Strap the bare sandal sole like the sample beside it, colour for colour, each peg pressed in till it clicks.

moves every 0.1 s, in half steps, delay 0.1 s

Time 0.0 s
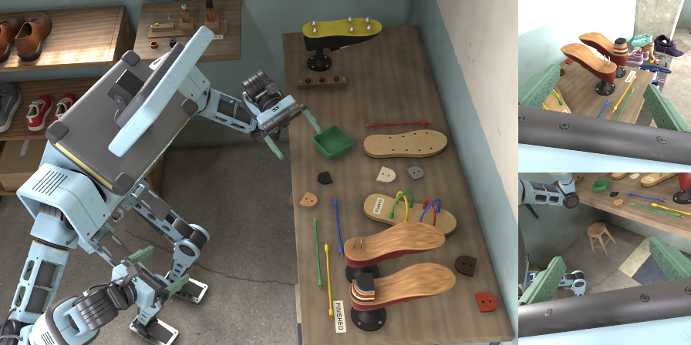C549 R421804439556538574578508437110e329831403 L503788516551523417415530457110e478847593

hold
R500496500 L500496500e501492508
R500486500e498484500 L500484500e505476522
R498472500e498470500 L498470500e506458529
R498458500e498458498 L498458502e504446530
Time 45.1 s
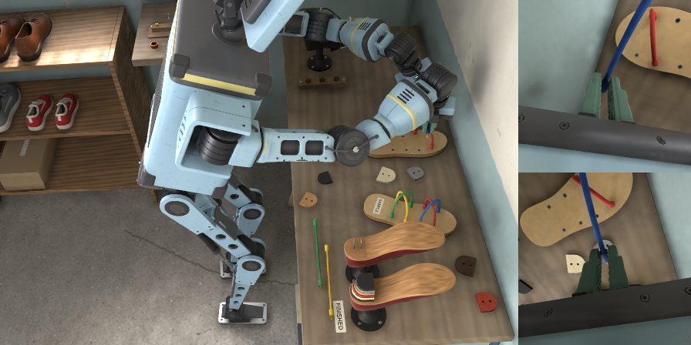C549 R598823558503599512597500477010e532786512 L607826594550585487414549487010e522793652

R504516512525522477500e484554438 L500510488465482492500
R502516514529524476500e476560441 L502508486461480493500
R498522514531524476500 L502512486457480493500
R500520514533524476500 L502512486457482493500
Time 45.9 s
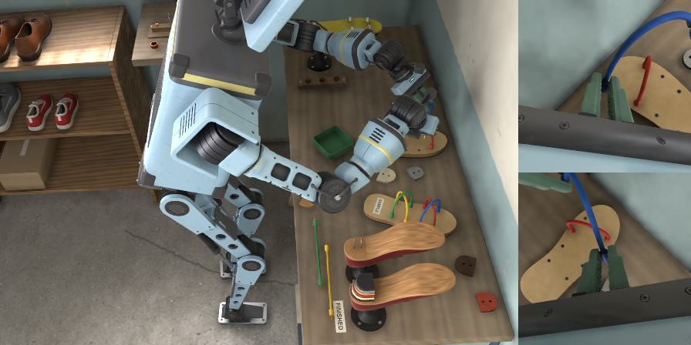C549 R598830563543579543581487443010e518813493 L609830589563565458426534441010e510808656

R502526512540518481500 L503520490456486500500
R499532510540516481500 L501524490456488502500
R499542508534514484500 L501536490462492501500
R499548506525510489500 L499546494472494502500
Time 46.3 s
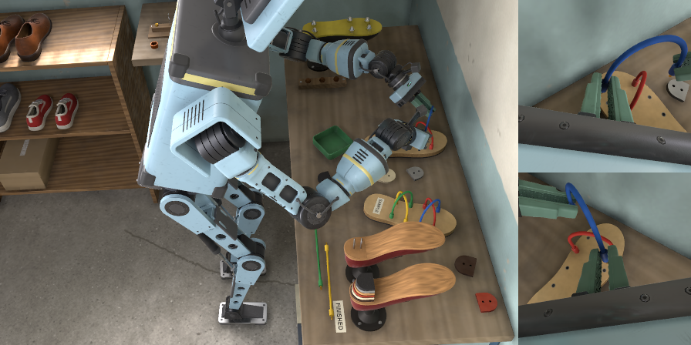C549 R598836565560557556571495430010e505825491 L609834586568549446434511426010e503816654

R500540502513504494500 L500538498484496500500
R500526500506502497500 L500524500
L500512500
R500504500
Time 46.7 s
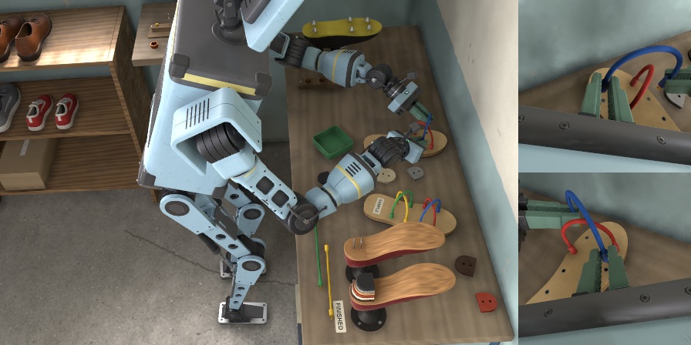C549 R598845566566546559567500426010e498830492 L609842586570541441436500423010e500820652

hold
hold
L502500498505500507500
R502500500502500500500 L504500498510500515500
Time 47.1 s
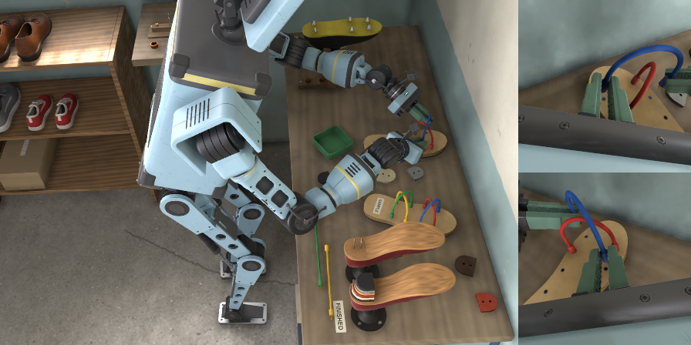C549 R598845566566547559567500426010e498830492 L609843586569542442436500424010e500820652

L506500497514500516500
L504502498514500514500
L502500500507500509500
hold
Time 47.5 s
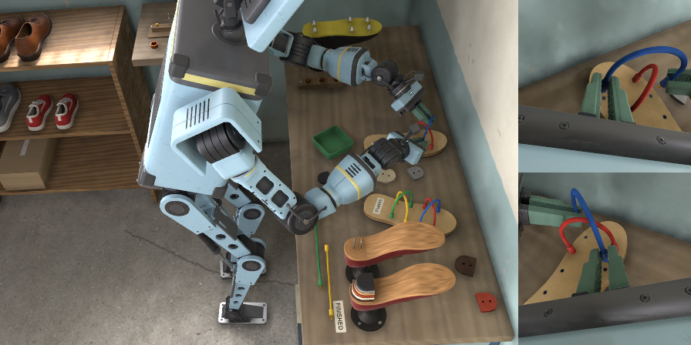C549 R599845566566546560567500426010e498830492 L610843585564555446436500424010e505817650

L500500500500500502500
hold
hold
R495508507 L493508495500500498500
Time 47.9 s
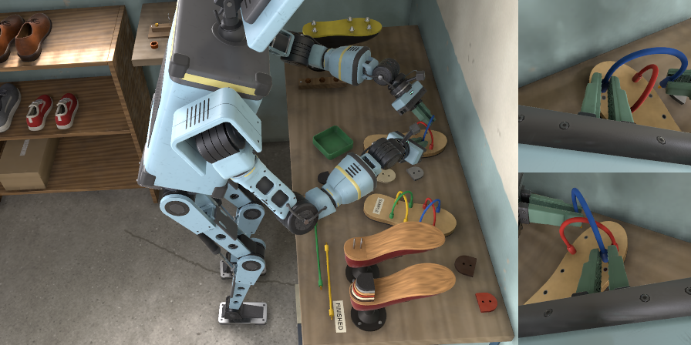C549 R599845566566546560567500426010e498830492 L610843585563555446436500424010e505817650

R491516511 L489514489
R493518509 L491518491
R498514502 L498516496
R500516500 L500516500
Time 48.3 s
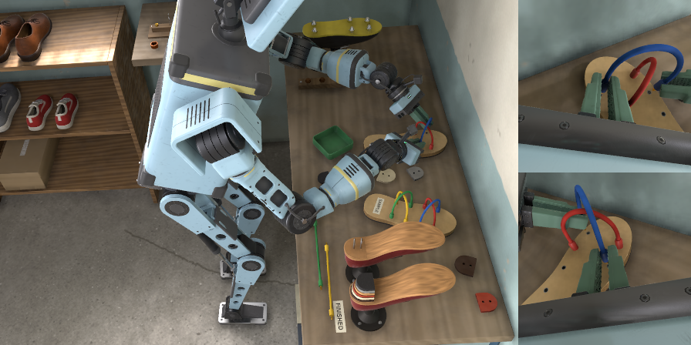C549 R597848567566546560567500426010e497831493 L608846584564555446436500424010e504818650

R500516500 L500516500
R498516500 L500516500
R498514500 L498514500
R500514498498502500500 L498516502
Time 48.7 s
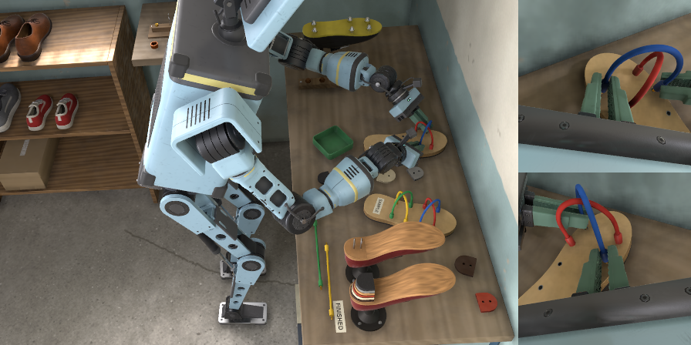C549 R597851567566545560567500426010e497831493 L609848583564554446436500424010e504819649

R500516498 L496518502
R498516498498500502500
L496516502
hold
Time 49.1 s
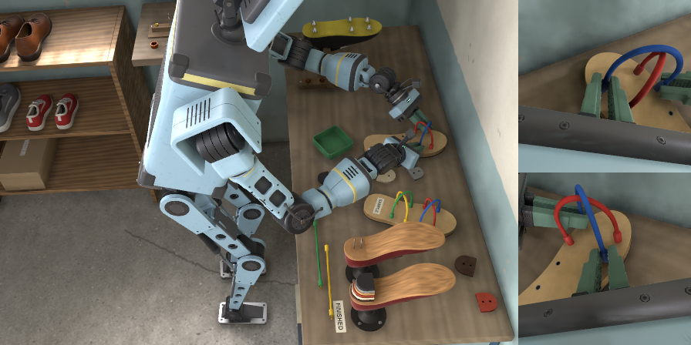C549 R598851567567544560567500425010e496831493 L609849583565553446436500423010e503819649

hold
R498518498 L496518502
R498526498 L496526502
R498532496 L494534503
R496538497 L494538503
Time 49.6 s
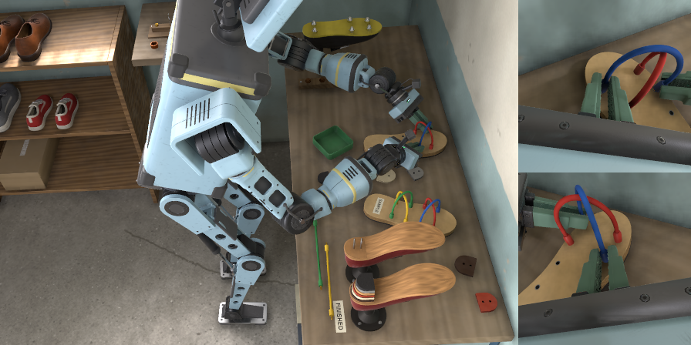C549 R597852567567544560567499425010e496831493 L609849583565553445436501423010e503819649

R498538496 L494540503
L494538503
R498520498 L496528502
R498510498 L496518502
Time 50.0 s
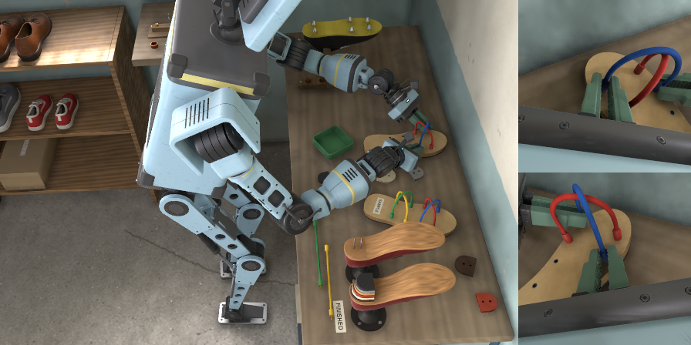C549 R597853567568542560566499425010e496832493 L609849583566551445436501423010e503820649

R498508498 L496516502
hold
hold
L496522502
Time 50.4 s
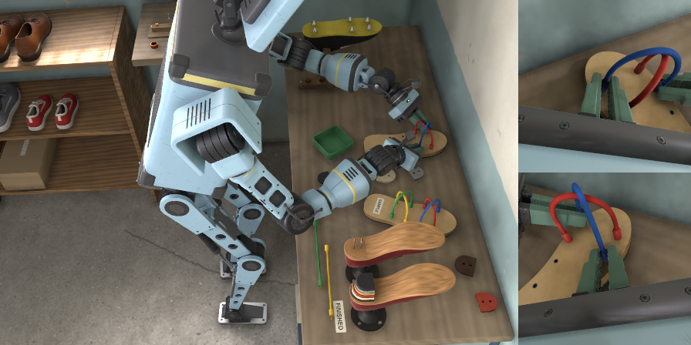C549 R597853567567545559567500425010e496832493 L609850583565553445436500423010e503820649

L496530502
L494542503
L494550503
L495552505
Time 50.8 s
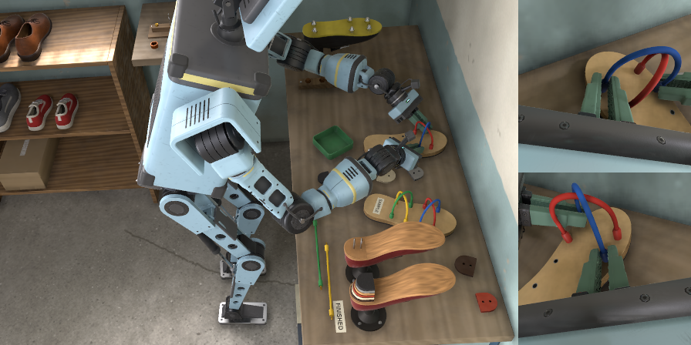C549 R597853567567545559566499425010e496831494 L609850584566551445436501424011e503820649

L494538503
L496524502
L498508500
L498506500
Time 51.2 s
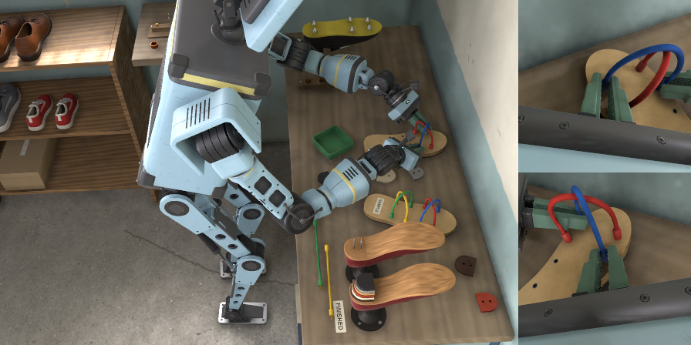C549 R597853567567545559567499425010e496832494 L609851584566552445436500423010e502820649

L498504500
hold
hold
R498508498498500502513 L498504500502502502513
hold
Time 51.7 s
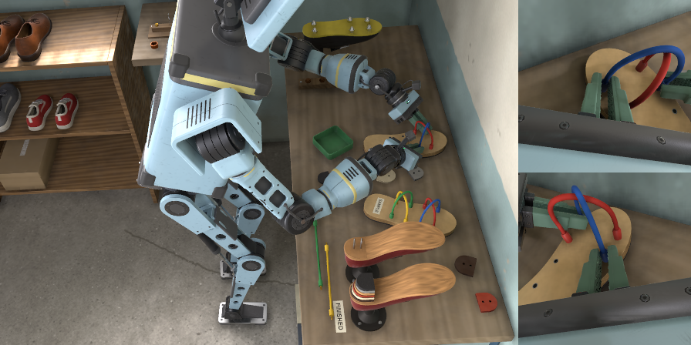C549 R597853567567545559567500425010e496832493 L609851584565554446436500424011e503819649

hold
L498504498500500502500
R500502500
hold
hold
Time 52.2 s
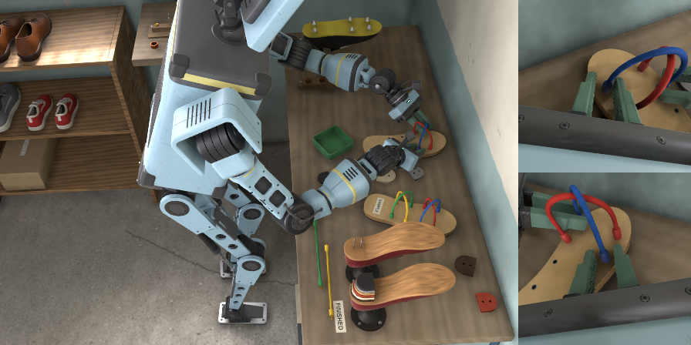C549 R597854567566546559567500425023e496832493 L609851584564555446435500424023e503819649

hold
hold
R500504500
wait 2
R495488495 L489494505
R491466491 L478480515
R493428493 L469450528
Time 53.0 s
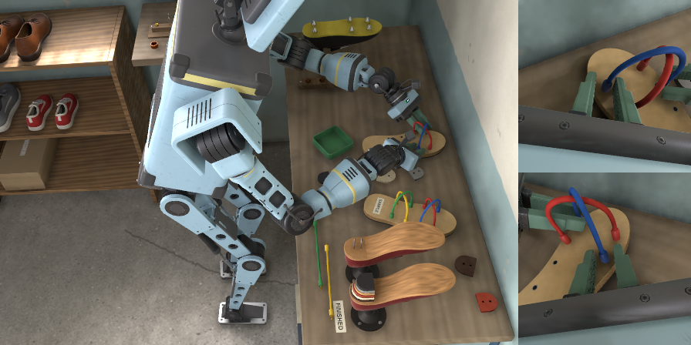C549 R596850566566546559567500425023e495832492 L606849585564555446435500424023e501820651

R500400500 L470422532
R516384512 L494402515
R523388523501500504503 L521398493500500500510
R518392512504506514500 L538394483502500500500
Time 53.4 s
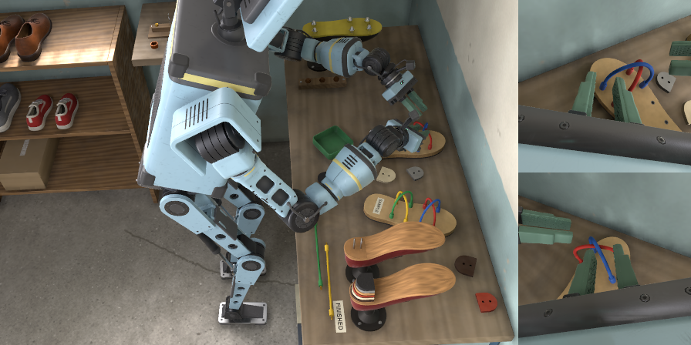C549 R598830568566546559567500425023e499829493 L603832589564555446435500424023e500817658

R503406494507514525500 L536394481506502499500
R474442467511524537500 L517392490514506498500
R450480442512532547500 L492396501526512497500
R434512426513536551500e486510472 L458420520538518495500
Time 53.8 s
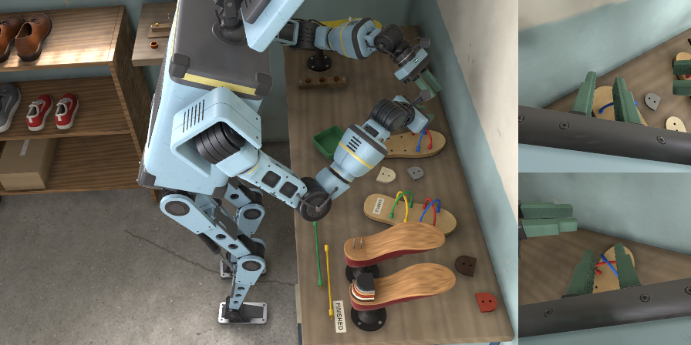C549 R594813562561559552550522416026e507824498 L608806587562560450432510428032e514803656

R431524422510538549500e490506439 L430450535548522494500
R429532420508542547500e492500420 L409488544552526493500
R427534421508544547500e489496417 L397512548552528495500
R425534421508544545500e487490417 L394530550548528500500
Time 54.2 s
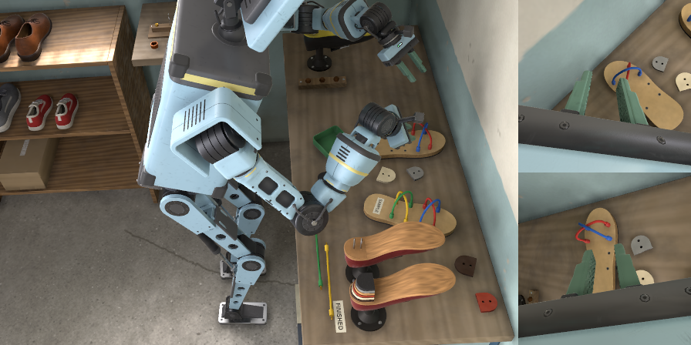C549 R581818547553574541517538409026e505825488 L592801594559571462423534446033e512797665

R425532419506548544500e487486413 L394538550546528500500
R425532419503550540500e485480415 L393540548547530502500
R425532417501550538500e483476415 L397538548545530504500
R427532419499552536500e479470416 L413532542537526505500
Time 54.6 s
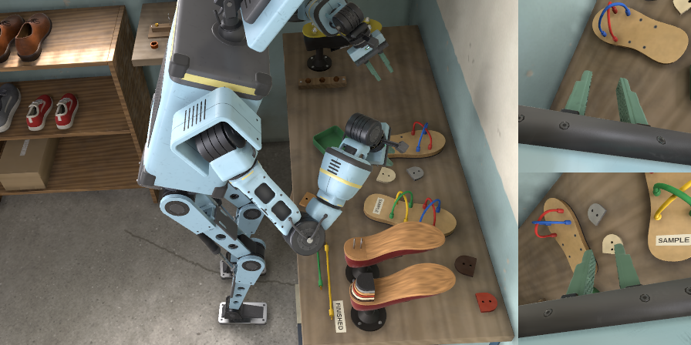C549 R565824529542587527472540413026e502822470 L569808605553582478415549478033e503793679

R425532417496554535500e477466416 L432528533529522506500
R425530417496556531500e473460417 L462516517517514504500
R425532419494556529500e471456419 L486510504
R425530419491556527500e470448421
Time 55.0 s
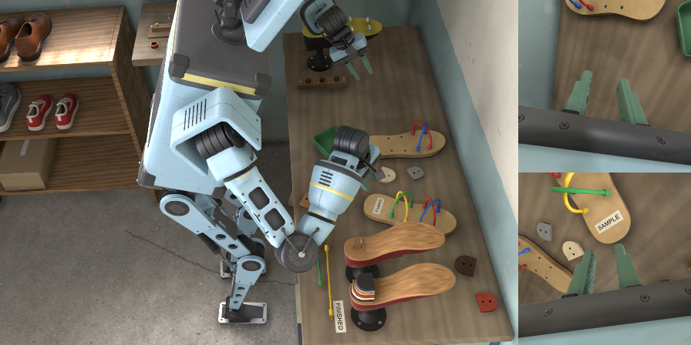C549 R549830512528596510431527433026e497815451 L558812611549586486413549498033e498789685

R425532417489558526500e466442422
R423536417487560522500e462438426
R425540419486558518500e459440435
R429544420484556514500e453456450 L500500500
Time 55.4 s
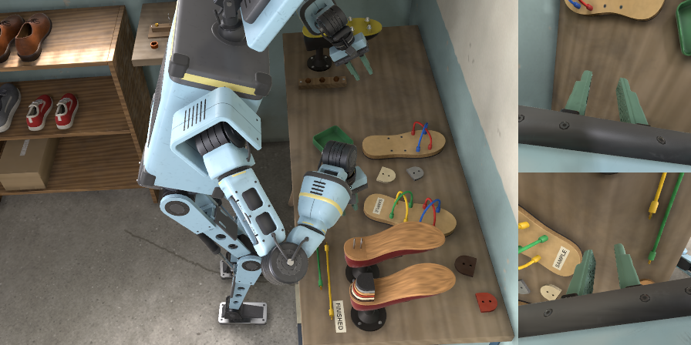C549 R531838492511599490404508473026e487800431 L558813611548586486413548498033e497789685

R434546428483552512500e453476464
R453532452487536508500
R474520473493520505500
R491506489
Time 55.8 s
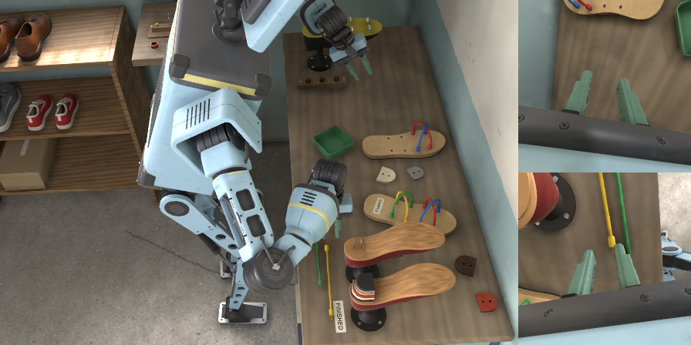C549 R520844481501598480400501499026e481796426 L558812611548586486413548498033e498790685

R498502496
hold
hold
R498530502500502500500
R497558504
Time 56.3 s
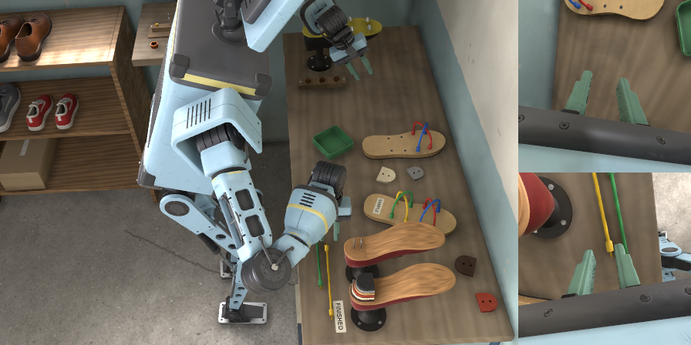C549 R520846480500598479400500501026e479797426 L558812611548586486413548498033e498790685

R497566504498502500500
R498560502
R500542500500500500500
R500524500
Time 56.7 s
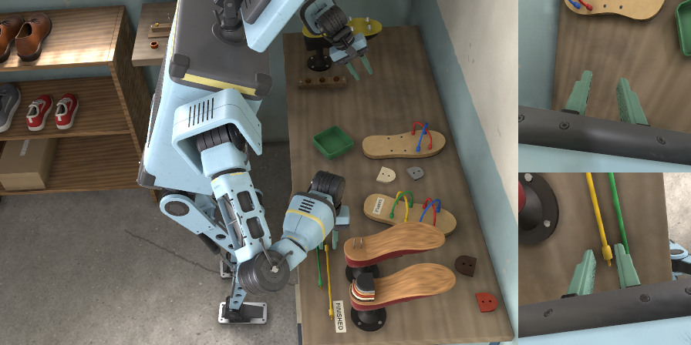C549 R519858480499598478400500502026e478801428 L558812611548586486413548498033e498790685

R500510500
hold
hold
hold
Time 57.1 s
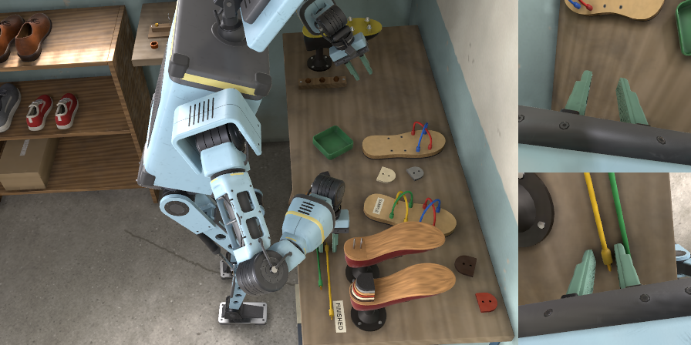C549 R519860480499598478400500502027e477802428 L557812611548586486413548498033e498790685

R500506500500500500474
R500504500
hold
hold
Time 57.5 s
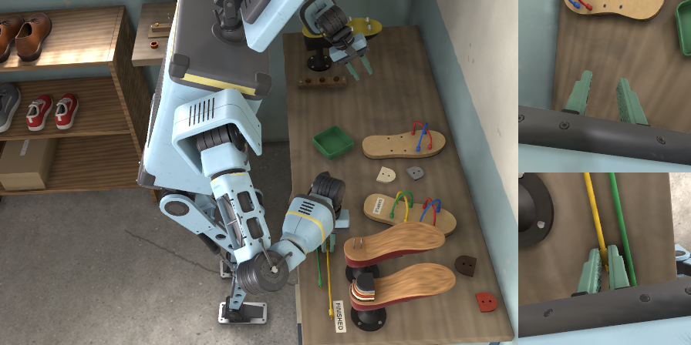C549 R519860480499598478400500502010e477802428 L558812611548586486413548498033e498790685

hold
R501492508
R500476518
R501448536
R500428548
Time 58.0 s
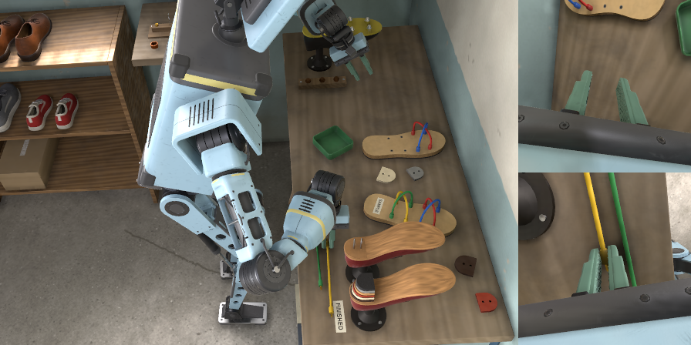C549 R519856483499598478400500502010e478803429 L558812611548586486413548498033e498790685

R498426551e552508530
R500430548502498502500e569478521
R500430550502496502500e585450515
R504420562504486503500e598436524
